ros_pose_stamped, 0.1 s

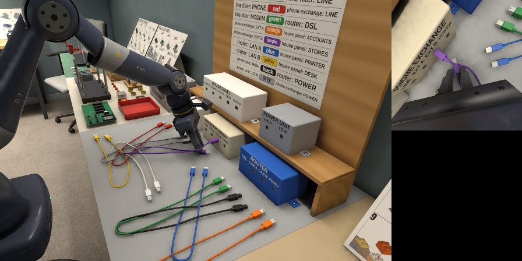R 633 15 29, 30 -22 -93, -57 -82 0, 20. Base. Camera 298 -643 486, 39 79 -48, 90 -44 1
pose: {position: {x: 0.6329, y: 0.0148, z: 0.0288}, orientation: {x: 0.937, y: -0.294, z: 0.181, w: 0.058}}
gripper: {position: 0.0198}
base: {forward: 0.0000, left: 0.0000, turn_left: 0.000}

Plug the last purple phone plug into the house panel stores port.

pose: {position: {x: 0.6326, y: 0.0145, z: 0.0216}, orientation: {x: 0.937, y: -0.295, z: 0.180, w: 0.059}}
gripper: {position: 0.0200}
